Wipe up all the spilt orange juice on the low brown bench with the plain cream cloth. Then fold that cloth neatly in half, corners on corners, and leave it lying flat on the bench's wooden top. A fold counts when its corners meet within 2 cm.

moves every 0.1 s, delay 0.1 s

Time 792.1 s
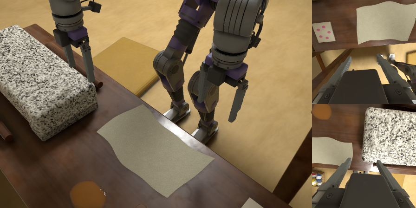C545 R451624402500600500429500571080e487499471 L538624367500600500429500571080e557484416

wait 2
R500499500 L500499500
Re502503504 Le503501506
Re504506506 Le505503510
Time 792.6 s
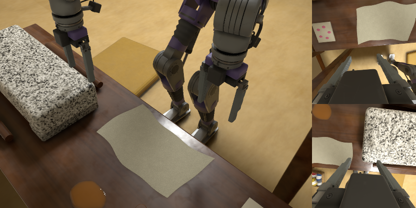C545 R451623402500600500429500571080e487499471 L538624367500600500429500571080e558484417

Re504508507 Le506505512
Re504506508 Le506504513
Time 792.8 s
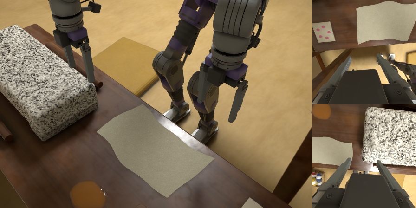C545 R451624402500600500429500571080e488501473 L538624367500600500429500571080e559486420

R499499499e505508508 Le506505513
Re505509508 Le507506514
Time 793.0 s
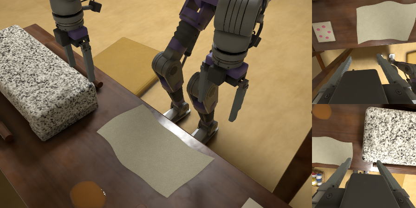C545 R451624402500600500429500571080e489503475 L538624367500600500429500571080e560487422

Re505510509 Le507507515
Re505510509 Le507508516
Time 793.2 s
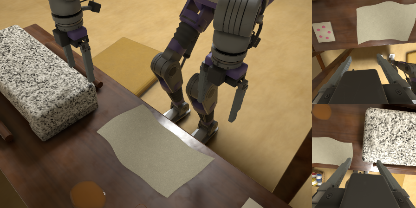C545 R451624402500600500429500571080e490505477 L538624367500600500429500571080e561488426

Re505510509 Le507508515
Re505510508 Le507508514
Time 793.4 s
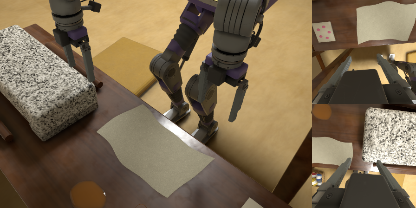C545 R451623402500600500429500571080e491507478 L538624367500600500429500571080e563490429

R500500500e504510508 Le506509514
Re504511508 Le506510514
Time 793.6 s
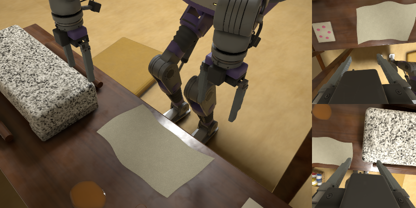C545 R451623402500600500429500571080e492509480 L538624367500600500429500571080e564492432

Re504511508 Le506511514
Re504511507 Le506511514
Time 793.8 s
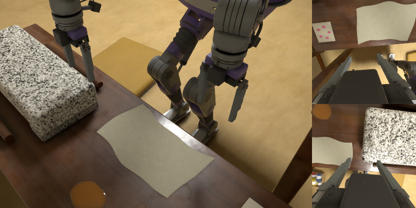C545 R451624402500600500429500571080e493512482 L538624367500600500429500571080e566494435

Re504511507 Le506511513
Re503512507 Le505512513
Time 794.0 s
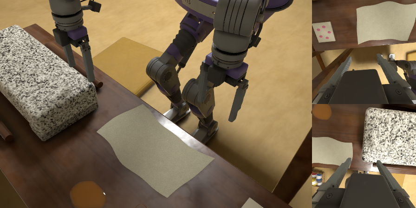C545 R451623402500600500429500571080e493514483 L538624367500600500429500571080e567497438

R500501500e503511506 Le505512512
Re502510505 L500501500e504510510
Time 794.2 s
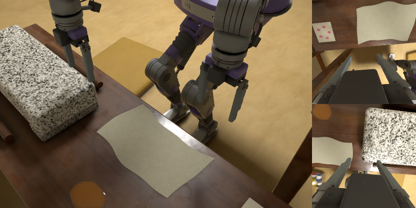C545 R451624402500600500429500571080e494517484 L538624367500600500429500571080e568499440

Re502507504 Le503508507
Re501506503 Le502506505
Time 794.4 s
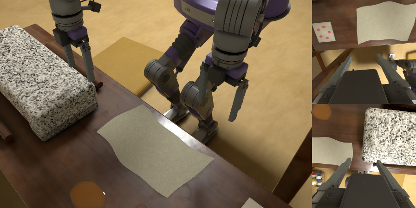C545 R451624402500600500429500571080e494519485 L538624367500600500429500570080e569501442

R500501500 L500501500
Re501503501 Le501503502
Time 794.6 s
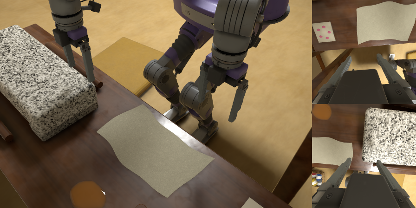C545 R451624402500600500429500571080e495519486 L538624367500600500429500570080e569502443

hold
hold
